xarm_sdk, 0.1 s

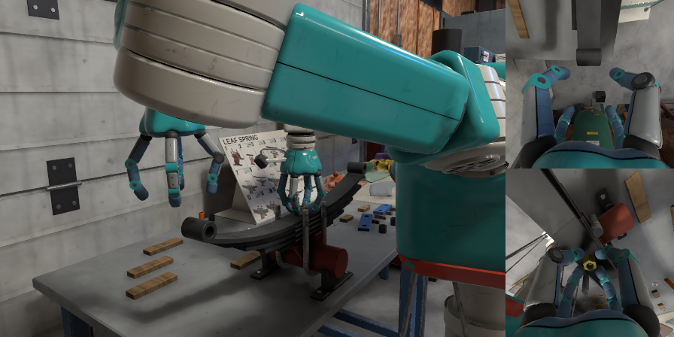R 342 31 156, 0 0 -100, 6 -100 0, 27, tips 0 -20 123, 20 0 123, 0 20 123, -20 0 123. L 377 367 264, -1 -1 -100, -78 -63 1, 77, tips 0 45 123, 45 0 123, 0 -45 123, -45 0 123. Base. Camera 18 755 381, 51 -84 -17, -86 -52 -3
right.set_servo_cartesian([342.2, 31.0, 155.6, 179.9, -0.1, 3.2])
right.set_gripper_position(182)
right.move_thumb(0.0, -20.3, 123.2)
right.move_index(20.3, 0.0, 122.8)
right.move_middle(0.0, 20.2, 123.2)
right.move_ring(-20.4, 0.0, 122.9)
left.set_servo_cartesian([376.7, 367.0, 264.1, 179.5, -0.1, -51.3])
left.set_gripper_position(517)
left.move_thumb(0.0, 45.0, 122.8)
left.move_index(44.8, 0.0, 123.2)
left.move_middle(0.0, -45.2, 123.2)
left.move_ring(-45.4, 0.0, 123.2)
base.move(0.0, 0.0, 0.0)

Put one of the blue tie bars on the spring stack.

right.set_servo_cartesian([343.0, 31.1, 155.9, 179.9, 0.0, 30.8])
right.set_gripper_position(180)
right.move_thumb(0.0, -19.6, 123.1)
right.move_index(21.2, 0.0, 122.8)
right.move_middle(0.0, 20.1, 122.5)
right.move_ring(-20.2, 0.0, 122.9)
left.set_gripper_position(516)
left.move_thumb(0.0, 45.4, 122.8)
left.move_index(44.5, 0.0, 123.2)
left.move_middle(0.0, -45.0, 123.2)
left.move_ring(-45.0, 0.0, 123.2)
